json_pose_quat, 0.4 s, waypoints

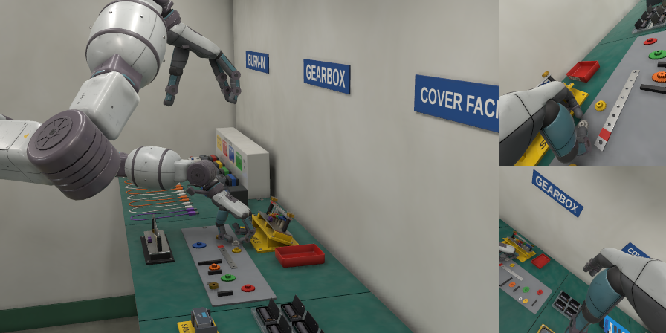R 630 -289 538, 0 0 -100, 100 0 0, 119, tips 21 -14 152, 30 130 154, 6 130 155. L 851 161 13, 0 -5 -100, -79 62 -3, 10, tips 24 -37 133, 26 -80 135, 8 -54 93. Base. Camera 266 -1655 691, 32 92 -22, 94 -34 -2
{"right": {"position": [0.630, -0.289, 0.538], "rotation": [0.000, -0.707, -0.707, -0.001], "gripper": 0.119, "thumb": [0.021, -0.014, 0.152], "index": [0.030, 0.130, 0.154], "middle": [0.006, 0.130, 0.155]}, "left": {"position": [0.851, 0.161, 0.013], "rotation": [0.010, 0.438, -0.899, 0.023], "gripper": 0.010, "thumb": [0.024, -0.037, 0.133], "index": [0.026, -0.080, 0.135], "middle": [0.008, -0.054, 0.093]}, "base": [0.000, 0.000, 0.000]}

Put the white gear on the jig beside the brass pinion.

{"right": {"rotation": [0.000, -0.707, -0.707, 0.000]}, "left": {"position": [0.851, 0.161, 0.010], "rotation": [0.009, 0.433, -0.901, 0.023], "gripper": 0.005, "thumb": [0.024, -0.041, 0.133], "index": [0.026, -0.076, 0.135], "middle": [0.009, -0.053, 0.092]}}
